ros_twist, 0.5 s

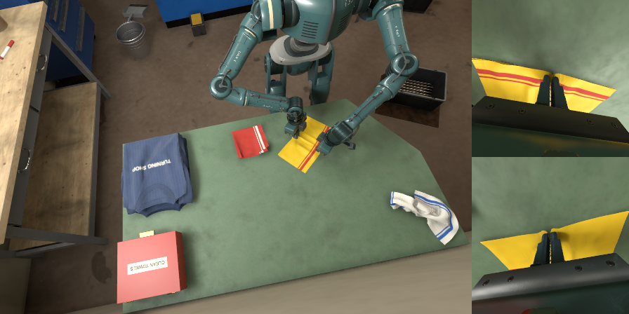R 385 -133 815, 15 14 -98, -70 72 -1, 4. L 473 -52 816, -14 -13 -98, 70 -71 0, 4. Base. Camera 870 -426 1843, -39 0 -92, 18 98 -8

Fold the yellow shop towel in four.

right_twist: {linear: {x: 0.002, y: -0.002, z: 0.053}, angular: {x: 0.00, y: 0.00, z: -0.02}}
right_gripper: {position: 0.006}
left_twist: {linear: {x: -0.003, y: 0.003, z: 0.052}, angular: {x: 0.01, y: -0.01, z: -0.02}}
left_gripper: {position: 0.006}
cmd_vel: {linear: {x: 0.000, y: 0.000}, angular: {z: 0.000}}
